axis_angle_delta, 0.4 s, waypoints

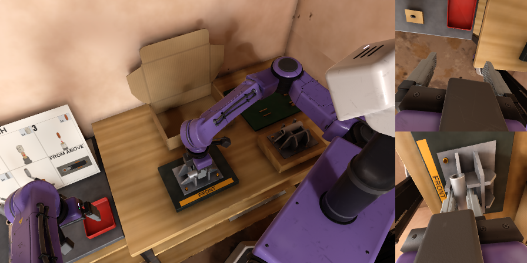R 417 7 83, 0 0 -100, 93 -38 0, 24. L 523 373 165, 10 -10 -99, -42 -90 5, 94. Base. Camera 104 313 860, 44 -43 -79, -74 -67 -4

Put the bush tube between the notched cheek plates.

right position: 0.0 0.0 -0.2; gripper: 3.8
left position: 0.0 0.0 0.0
base: 0.0 0.0 0.0
